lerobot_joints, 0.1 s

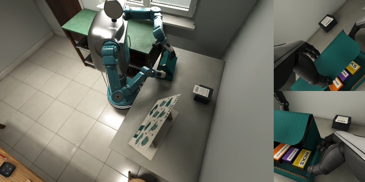R joints 13 47 -24 131 28 -60 79, 454 -173 866, 15 61 -78, 96 -29 -4, 57, tips 16 10 124, 21 82 126, 4 83 125. L joints 92 12 -87 102 50 -80 70, 494 -54 951, -1 1 -100, -93 37 1, 66, tips 15 -3 124, 21 -84 126, 4 -84 125. Torso joints 270. Base. Camera 346 -908 1805, -9 51 -86, 100 7 -6
{"right_j1.pos": 13.0, "right_j2.pos": 47.1, "right_j3.pos": -23.8, "right_j4.pos": 131.2, "right_j5.pos": 27.6, "right_j6.pos": -59.9, "right_j7.pos": 79.1, "right_grip.pos": 59, "right_thumb_x.pos": 15.9, "right_thumb_y.pos": 10.4, "right_thumb_z.pos": 124.5, "right_index_x.pos": 21.1, "right_index_y.pos": 81.7, "right_index_z.pos": 125.9, "right_middle_x.pos": 4.1, "right_middle_y.pos": 83.2, "right_middle_z.pos": 125.4, "left_j1.pos": 92.4, "left_j2.pos": 12.0, "left_j3.pos": -86.8, "left_j4.pos": 101.9, "left_j5.pos": 50.1, "left_j6.pos": -79.9, "left_j7.pos": 70.1, "left_grip.pos": 68, "left_thumb_x.pos": 15.1, "left_thumb_y.pos": -3.0, "left_thumb_z.pos": 124.2, "left_index_x.pos": 21.0, "left_index_y.pos": -83.7, "left_index_z.pos": 125.6, "left_middle_x.pos": 4.1, "left_middle_y.pos": -83.6, "left_middle_z.pos": 125.4, "t1.pos": 269.9, "forward.pos": 0.0, "left.pos": 0.0, "turn_left.pos": 0.0}

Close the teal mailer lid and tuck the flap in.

{"right_j1.pos": 13.2, "right_j2.pos": 46.5, "right_j3.pos": -24.6, "right_j4.pos": 130.2, "right_j5.pos": 27.3, "right_j6.pos": -60.4, "right_j7.pos": 78.9, "right_grip.pos": 59, "right_thumb_x.pos": 12.0, "right_thumb_y.pos": 11.3, "right_thumb_z.pos": 124.5, "right_index_x.pos": 19.2, "right_index_y.pos": 84.6, "right_index_z.pos": 124.9, "right_middle_x.pos": 4.0, "right_middle_y.pos": 83.0, "right_middle_z.pos": 125.4, "left_j1.pos": 88.8, "left_j2.pos": 14.3, "left_j3.pos": -90.9, "left_j4.pos": 109.7, "left_j5.pos": 36.8, "left_j6.pos": -79.7, "left_j7.pos": 78.2, "left_grip.pos": 58, "left_thumb_x.pos": 15.1, "left_thumb_y.pos": -13.0, "left_thumb_z.pos": 125.2, "left_index_x.pos": 21.0, "left_index_y.pos": -79.7, "left_index_z.pos": 125.6, "left_middle_x.pos": 4.1, "left_middle_y.pos": -80.6, "left_middle_z.pos": 125.4, "t1.pos": 269.3, "forward.pos": 0.0, "left.pos": 0.0, "turn_left.pos": 0.0}
